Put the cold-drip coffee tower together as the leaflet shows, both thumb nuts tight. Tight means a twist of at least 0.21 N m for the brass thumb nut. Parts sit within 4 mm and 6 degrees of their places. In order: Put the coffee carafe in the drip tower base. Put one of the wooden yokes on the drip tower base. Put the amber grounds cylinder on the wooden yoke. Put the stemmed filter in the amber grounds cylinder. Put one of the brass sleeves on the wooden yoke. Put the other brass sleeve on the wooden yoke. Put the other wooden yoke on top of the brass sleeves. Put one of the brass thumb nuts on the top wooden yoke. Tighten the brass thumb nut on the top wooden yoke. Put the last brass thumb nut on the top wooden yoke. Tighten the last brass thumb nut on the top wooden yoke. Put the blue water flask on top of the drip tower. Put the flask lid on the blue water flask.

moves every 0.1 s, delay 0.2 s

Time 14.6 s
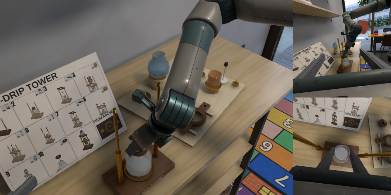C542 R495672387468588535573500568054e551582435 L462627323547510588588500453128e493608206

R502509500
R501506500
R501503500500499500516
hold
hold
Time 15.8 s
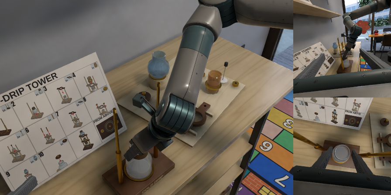C542 R495675387468588534572500569070e551584435 L462627323547510588588500453128e493608206

R517483482500494498500
R522487478500489496500
R526492474500484495500
R531495473500482494500
R536499482500481493500e501492503
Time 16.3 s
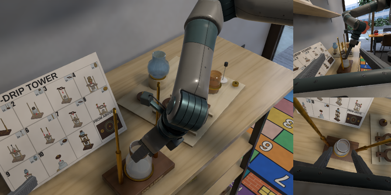C542 R500669382467589533569498573070e550580434 L462627322547510588588500453128e493608206

R537501495500482493500e507491511
R532503506500485495500e512491518
R525503512500487496500
R520503514500487496500
R517503514500485495466
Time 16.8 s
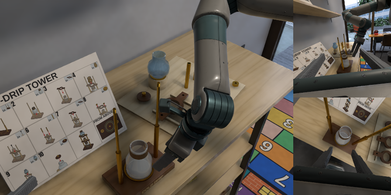C542 R514668376468591524546493588070e551577437 L462627322547510588588500453128e493608206

R518504517500482493500
R519504521500480493500
R521505525500478492500e525481527
R523506528500478492500e526479526
R524506532501477492500e529478528
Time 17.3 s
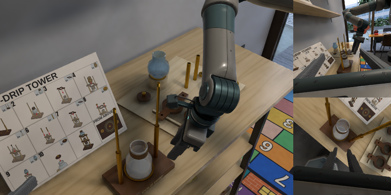C542 R521670383470594517523490597036e559573445 L462627322547510588588500453128e493608206

R525507535500477493500e533479528
R526507538500477493500e539483531
R526507541500477492500e545494532
R526508543500477492500e552503534
R527508545500477492500e556508533
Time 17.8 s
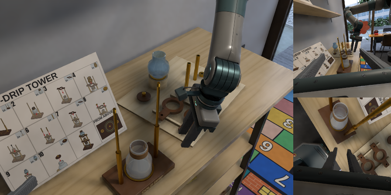C542 R530673397476597509490489599036e571565457 L462627323547510588588500453128e493608206

R528509545500477492500e557512530
R528508545500477493500e555511525
R527509545501477493500e551510521
R527508545501477493500e548509517
R528508545501477492500
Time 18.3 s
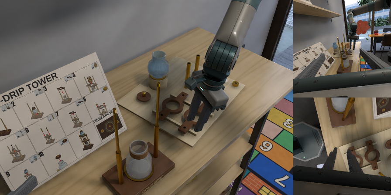C542 R540677413485599503461491592036e594567470 L462627323547510588588500453128e493608206

R528509545500477492500e538501511
R525511541500478493500e532505508
R521512534500480494500e523507505
R514512522501485495500
R509512513501489496500
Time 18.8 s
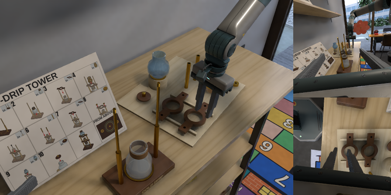C542 R552681432496600500431497572036e612569475 L462627323547510588588500453128e493608206

R504508505
hold
hold
hold
hold
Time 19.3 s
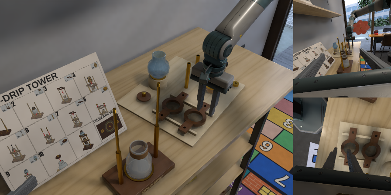C542 R554685437500600500423500563036e614571476 L462627323547510588588500453128e493608206

R502503500
R501508500
R501518500
R501525501e499523498
R502528500e501530497
R502527500e502529497
R502522501
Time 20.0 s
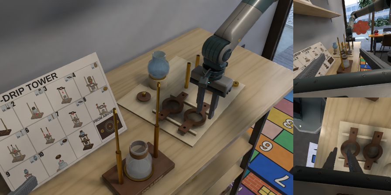C542 R554690437500600500422500563036e613575475 L462627323547510588588500453128e493608206

R501516500
hold
R501504500
hold
hold
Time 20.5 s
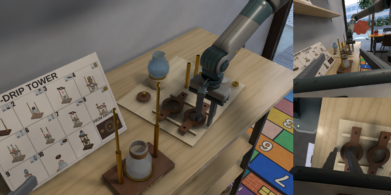C542 R554698437500600500422500563036e614583475 L462627323547510588588500453128e493608206

hold
R501499500500500500464
hold
hold
hold
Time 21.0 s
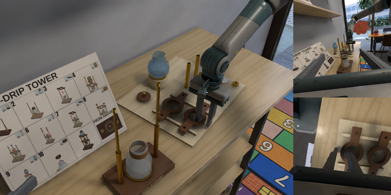C542 R554699437500600500423500563019e614583474 L462627323547510588588500453128e493608206

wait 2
R501494500
R500486499
R494474497
R486463493500501500500
R474455488e479475498
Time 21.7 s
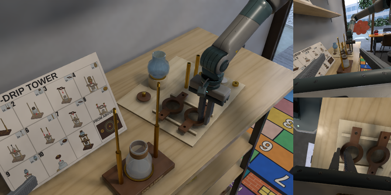C542 R554697437500600500422500563015e614582475 L462627323547510588588500453128e493608206

R466451483500502500500e470472495
R460449481e464470492
R458448480500502500500
R458448480
R458448480500502500500
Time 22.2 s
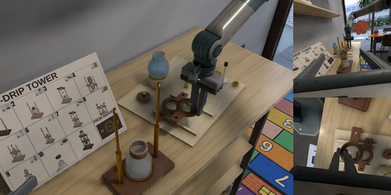C542 R544680432500600500424500565015e606573474 L462627323547510588588500453128e493608206

R458448480499502500500
R458447480499502500500
R458447480500502500500e463471480
R458448480500502500500e463470478
R458448479500502500500
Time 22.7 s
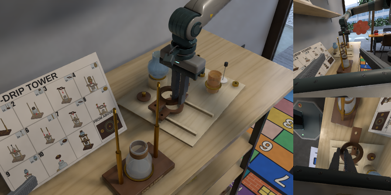C542 R527661425500600500425500566015e592562469 L462627323547510588588500453128e493608206

R458447478500502500500
R460448476500502500500
R462448473500502500500
R465448469500503501500
R470449464
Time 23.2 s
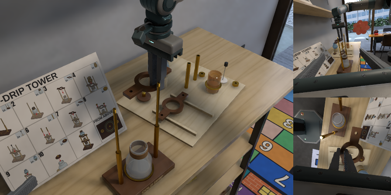C542 R509640417501600500427501569015e577550460 L462627323547510588588500453128e493608206

R479454458500502501500
R490461451500502500500
R504471446500502500500e480478473
R515480444500502500500e484480476
R520491450500502500500
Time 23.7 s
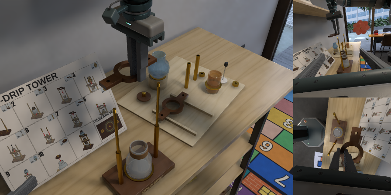C542 R496620403501600500430501571015e566540448 L462627323547510588588500453128e493608206

R519499459
R514507473
R508512485
R505511494
R503507498
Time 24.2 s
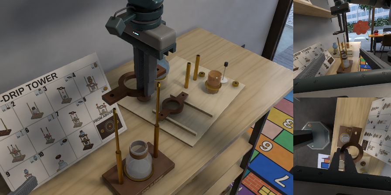C542 R501615383501600500431500573015e561534441 L462627322547510588588500453128e493608206

hold
R502501500
hold
hold
hold
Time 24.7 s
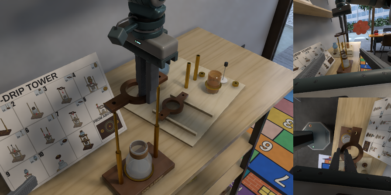C542 R502618380501600500431501573015e560536440 L462627323547510588588500453128e493608206

R501502501
R501506500500501501500
R502509500
R502510500
R502508500
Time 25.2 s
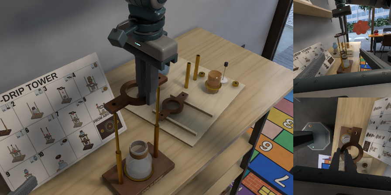C542 R502620380501600500432501573015e559536440 L462627323547510588588500453128e493608206

R502506500
R502505500
R502504500
R502503500
R501502500
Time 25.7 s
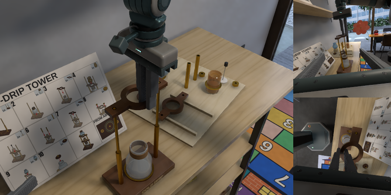C542 R502623380500600500432500573015e559538441 L462627323547510588588500453128e493608206

hold
hold
hold
R502505500
R502513500
R502526500
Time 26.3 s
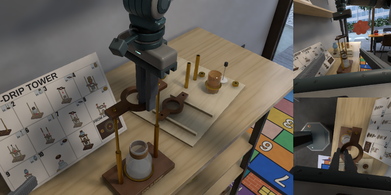C542 R502624380500600500432500573015e559539441 L462627323547510588588500453128e493608206

R502537500
R502546500
R502550500e491530498
R502553500e491532497
R502552500e492532497
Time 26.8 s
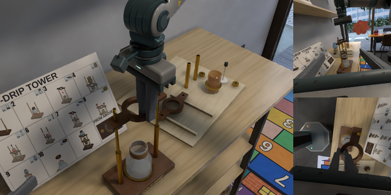C542 R502635380501600500432501573015e557546441 L462627323547510588588500453128e493608206

R501546500
R501538500
R502528500
R502519500
R502510500
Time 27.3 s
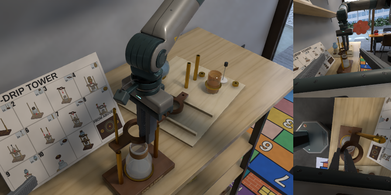C542 R502656380501600500432501573015e554558440 L462627323547510588588500453128e493608206

R502504501500500500515
R502501500
hold
hold
hold
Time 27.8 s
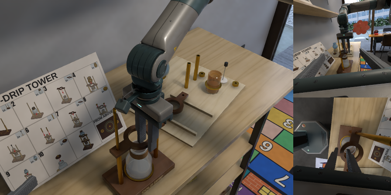C542 R502661380500600500432500573029e553561440 L462627323547510588588500453128e493608206

hold
R501493500
R502485499
R505475494500502501500
R510467487500505502500
R516464477500510503500
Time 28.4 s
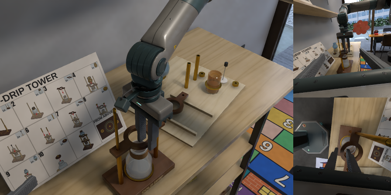C542 R502658380501600500432501574030e553561440 L462627323547510588588500453128e493608206

R523466471501514504500
R528471477501516504500e501474496
R531477490501515504500e507476503
R528484503500513503500
R525490512500511502500
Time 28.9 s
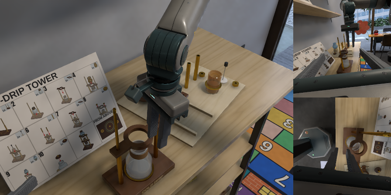C542 R509645371496600501445497583030e554551439 L462627322547510588588500453128e493608206

R521494518500512503500
R520495523500515504500
R523496530501518505500
R527497538501521505500
R531498548501522506500e542494535
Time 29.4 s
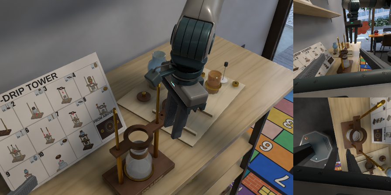C542 R518642377491600503462494592030e560545445 L462627323547510588588500453128e493608206

R534499556501523506500
R535501561501523506500
R535502563501523505500
R534504564501523505500e564507537
R534506564501523506500e567508533
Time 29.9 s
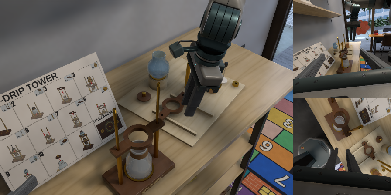C542 R529642395484599507490491599030e578544459 L462627323547510588588500453128e493608206

R534508565502523506500e569511530
R534510565502523506500e570515526
R533513565502523506500e568517521
R532515565502522506540e568519517
R531518565501522506540e566519512
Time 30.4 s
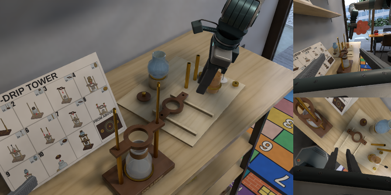C542 R543644421480597514523491597030e607548473 L462627323547510588588500453128e493608206

R530520564501522505534
R529523564501522505500
R529525563502522506500
R528527564502522506500e551521500
R528528563502522506500e545519498
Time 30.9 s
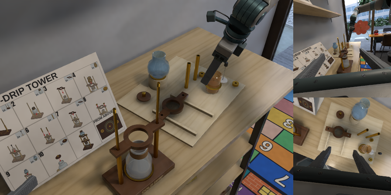C542 R556653450478595523555493583080e634556478 L462627323547510588588500453128e493608206

R527528563502522506500e540516497
R527529561502522506500e533518496
R525528556502520505500e526516496 Le499503502
R522526548501518505500e519513497
R516523534501514504500e509512498 Le499503502
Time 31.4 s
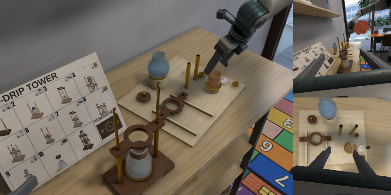C542 R567665475479593531578497562080e653564477 L463627323547510588588500453128e493608206

R510519520501510503500
R504512509501506502500
R502506503
hold
hold
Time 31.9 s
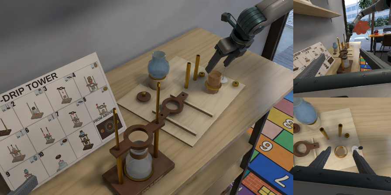C542 R572673487480591535588500548080e658569476 L463627323547511588588500453128e493609206

hold
R500503500
R499508501
R498517503
R498524504
R499527502
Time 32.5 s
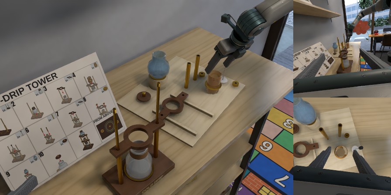C542 R572675487480591536588500548080e657570476 L463627323547510588588500453128e493609206

R500526501e491518500
R501521500e495517499
R501516500
hold
hold
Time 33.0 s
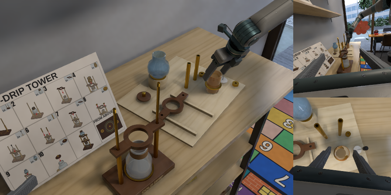C542 R571685488481591536588500548080e654576476 L462627323547511588588500453128e493609206

R501501500
hold
hold
hold
R501499499500500500460
R501499499500500500460
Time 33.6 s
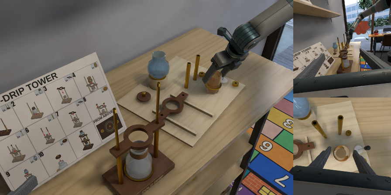C542 R571687488480591536588500548080e653578476 L463627323547510588588500453128e493609206

R501499499500500500460
R501499500500500500490
R501495500500500500490
R501489500500500500490
R498482494
R494476483
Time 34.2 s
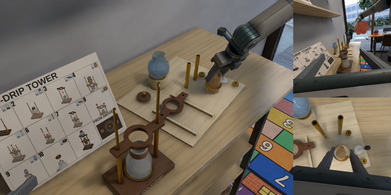C542 R571687488480591536588500548052e653577476 L463627323547510588588500453128e493609206

R488473468500498500500
R482471454e479495503
R478471443500497500500e469495504
R476470438500497500500e461496504
R475471436500496500500e454496503
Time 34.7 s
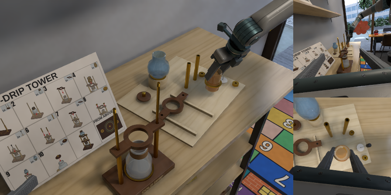C542 R568680482480591536587500549052e652575476 L463627323547511588588500453128e493609206

R475471436500496500500e450497502
R475471436500496500500e444496500
R475471436500497500500e438497497
R473471436500497500500e431496493
R472472436500497500500e428495490
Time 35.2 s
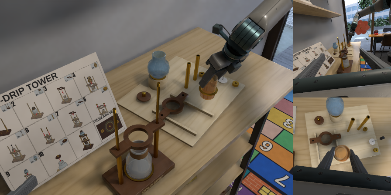C542 R557667454478591535585500553052e634574478 L462627323547510588588500453128e493609206

R471472437500496500500e426493485
R471473437500496500500e425493480
R471473437499496500500e424491473
R471474437499497500500e425490469
R470474438500497500500e427489466
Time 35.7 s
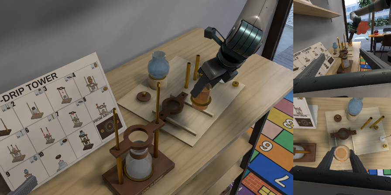C542 R544655428476591534582500557052e605571474 L462627323547510588588500453128e493608206

R469473438500496500500e430489461
R468474438500496500500e433488457
R467474438500496500500e438487454 Le499501502
R465475440500496500500e443486453
R462475441499495501500e449486451
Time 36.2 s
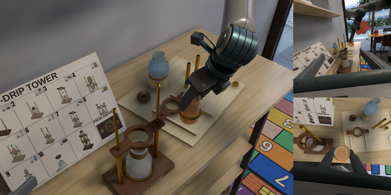C542 R531645403475591533579500561052e575567459 L462627323547510588588500453128e493609206

R458476447499495501500e457486455
R455480456499496501500e465488460
R454486475500496501500
R455495497500497501500
R459504517500497501500
